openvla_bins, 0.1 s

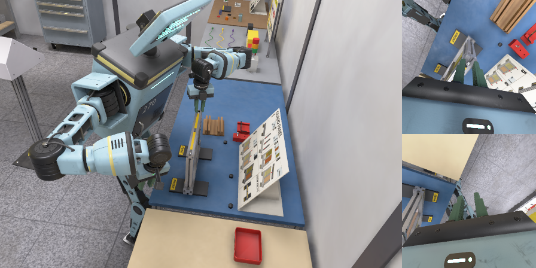R -194 178 1059, -32 64 70, -81 20 -55, 24. L -8 -114 1397, -6 78 63, 96 -12 25, 18. Base. Camera 1043, 6 -78 -63

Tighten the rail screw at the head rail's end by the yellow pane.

128 128 128 128 128 128 56 128 128 128 131 95 101 41 128 128 128
